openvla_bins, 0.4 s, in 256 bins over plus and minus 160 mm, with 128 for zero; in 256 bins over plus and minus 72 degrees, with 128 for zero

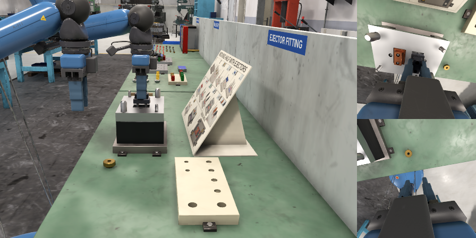R -242 -38 803, -2 95 31, 4 31 -95, 31. L -113 -77 1011, -3 95 31, 4 31 -95, 21. Base. Camera 398, 2 -95 -31

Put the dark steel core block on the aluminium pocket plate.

128 128 128 128 128 128 85 127 138 131 128 128 128 0 128 128 128
